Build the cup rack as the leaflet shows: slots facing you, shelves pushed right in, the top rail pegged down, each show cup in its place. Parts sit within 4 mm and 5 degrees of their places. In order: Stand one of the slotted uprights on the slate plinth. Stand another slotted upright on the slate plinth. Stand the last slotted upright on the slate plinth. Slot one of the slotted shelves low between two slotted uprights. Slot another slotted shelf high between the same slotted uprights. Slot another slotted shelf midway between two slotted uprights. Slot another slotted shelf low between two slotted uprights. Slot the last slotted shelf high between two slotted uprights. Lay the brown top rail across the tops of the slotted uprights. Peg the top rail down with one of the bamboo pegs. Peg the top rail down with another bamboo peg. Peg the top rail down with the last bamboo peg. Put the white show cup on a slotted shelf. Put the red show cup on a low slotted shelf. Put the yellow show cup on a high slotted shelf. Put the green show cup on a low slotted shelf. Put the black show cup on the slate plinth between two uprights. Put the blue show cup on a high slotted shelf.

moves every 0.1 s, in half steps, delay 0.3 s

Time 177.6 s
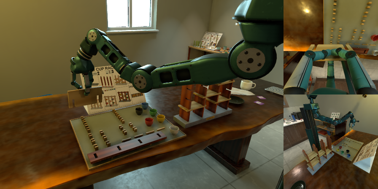C523 R435580440500600500600500508002t500494648i506503648m487508651e503554411

B479499569
B481499562
B485499552
B489499539
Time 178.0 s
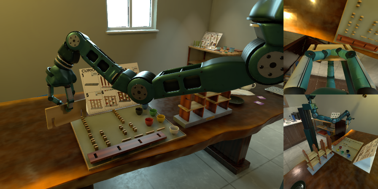C523 R429579400500600500595500530002t500494648i506503648m487508651e501553387

R498500506 B493500523
hold
R499500508498502500500
hold
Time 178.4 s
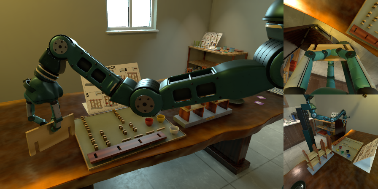C523 R430579373500600500590500543002t500494648i506503648m487508651e503553373

hold
R502500498
hold
hold
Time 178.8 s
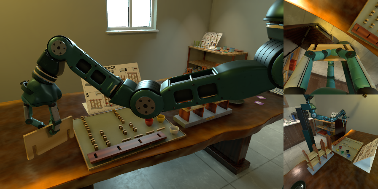C523 R430579374500600499590500543002t500494648i506503648m487508651e503553373

hold
R517504519502500504500
R537510539502500506500
R557518558505500508500
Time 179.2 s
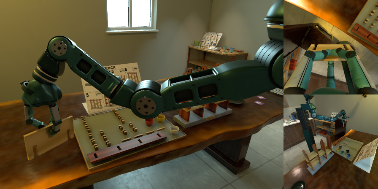C523 R430579373500600499590500543002t500494648i506503648m487508651e503554373

R568520571505500512500
R574522579507500512500
R578520578507500512500
R582520574509500511500
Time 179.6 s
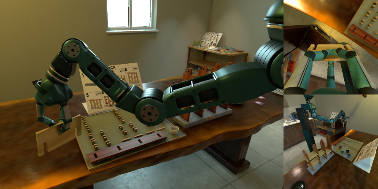C523 R439582383495600502590504543002t500494648i506503648m487508651e511567379

R584520572509502511500
R584518572509502511500
R586518572509502511500
R587516568511502511500
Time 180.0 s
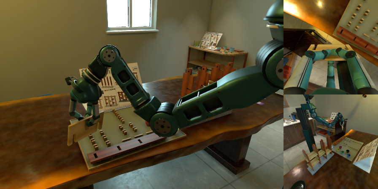C523 R456586399484598508589511543002t500494648i506503648m487508651e524581386

R589514565511504511500
R589514563511504511500
R591514561511504511500
R593512561513504511500
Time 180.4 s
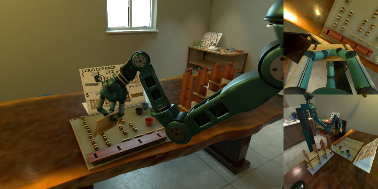C523 R474590414475596516589516543002t500494648i506503648m487508651e540591392

R595508559515506511500
R596506555515508511500
R596508553515508511500
R598506551515508511500
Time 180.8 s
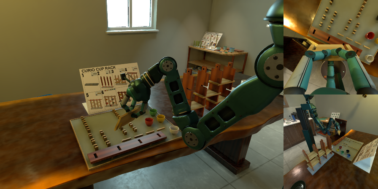C523 R494592428467591525588521542002t500494648i506503648m487508651e556599393

R600504549517508511500
R600504547517510513500
R600504547517512513500
R600502545519512513500
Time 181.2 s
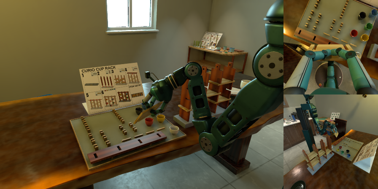C523 R515593439460584537589524539002t500494648i506503648m487508651e571604390

R599500543521514512500
R601500542521514514500
R603500540521514516500
R603500540523516518500
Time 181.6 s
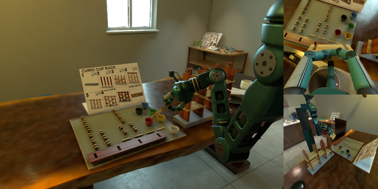C523 R536593450456574551589529536002t500494648i506503648m487508651e582607383

R603500538525516518500
R599502537527514518500
R595500535530514520500
R587500534530514520500
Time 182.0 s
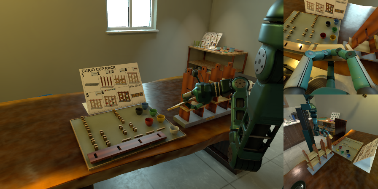C523 R559593459453557567588535532002t500494648i506503648m487508651e588608376

R579502532530512520500
R569502531530510522500
R560502530530510522500
R549502532525508518500
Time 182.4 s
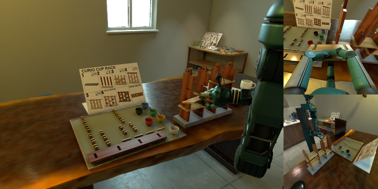C523 R578592466453534582585541532002t500494648i506503648m487508651e591608374

R533502534521506514500
R509502535513504509500
R490500533
R490498521
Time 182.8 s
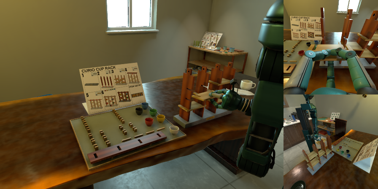C523 R591592473455509589581547536002t500494648i506503648m487508651e594608376

hold
hold
hold
hold
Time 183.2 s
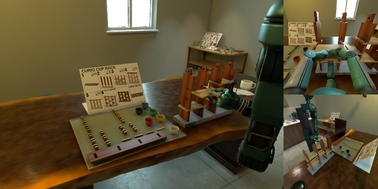C523 R590592479456505590580548537002t500494648i506503648m487508651e594607379

R498500500
hold
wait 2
R500500502
R498500506502500502500
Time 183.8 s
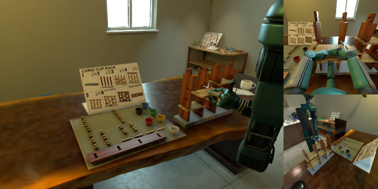C523 R590592479456505590580548537002t500494648i506503648m487508651e594607379

R495502508
R495502510
R495500510
R495500508
R495500508
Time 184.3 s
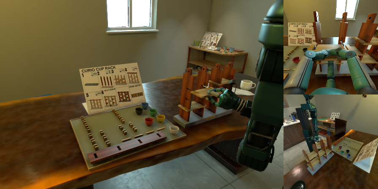C523 R589592481456504590579548537002t500494648i506503648m487508651e594607380

R495500508
R495500510
R495500510
R495500508
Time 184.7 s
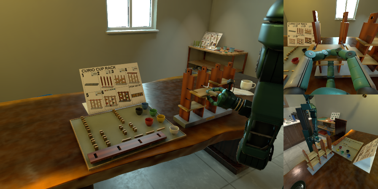C523 R588592483456504590579548537002t500494648i506503648m487508651e594606381

R495498508
R495498508
R495500510
R495500510
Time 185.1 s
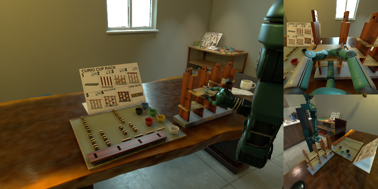C523 R587592485456504590579548537002t500494648i506503648m487508651e595606382

R495500508
R495500508
R493500509
R493498511
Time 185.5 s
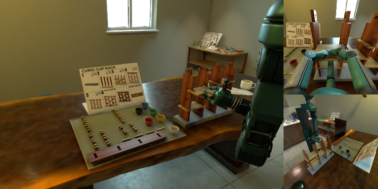C523 R586592487456504590579548537002t500494648i506503648m487508651e595606384

R495498510
R495500510
R495500508
R495500508
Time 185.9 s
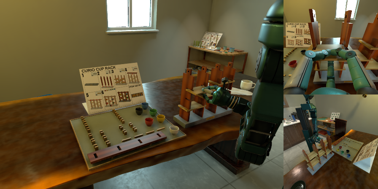C523 R584592489456504590579548537002t500494648i506503648m487508651e595605385

R495500508
R495500508
R495500510
R495500510
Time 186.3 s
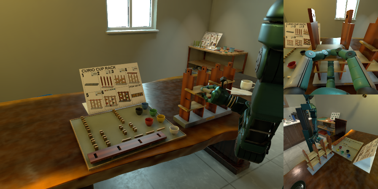C523 R583592491456504590579548537002t500494648i506503648m487508651e595605386

R493502511
R493502513
R493502513
R493504511500500500500
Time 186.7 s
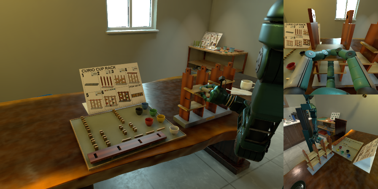C523 R582592493456503590579548537002t500494648i506503648m487508651e595604388

R493504511
R491506513
R491504515
R495500512
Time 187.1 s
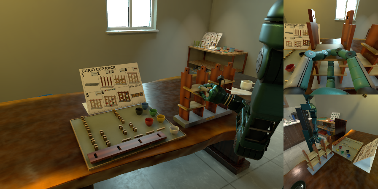C523 R582592495456503590579548537002t500494648i506503648m487508651e595604389

R495500508
R495500508
R495500510
R493500511
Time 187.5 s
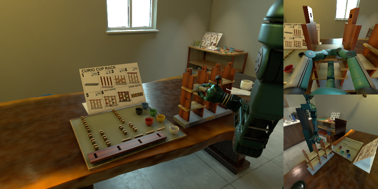C523 R580592497456503590579548537002t500494648i506503648m487508651e595603391

R493500511
hold
R498500504
hold
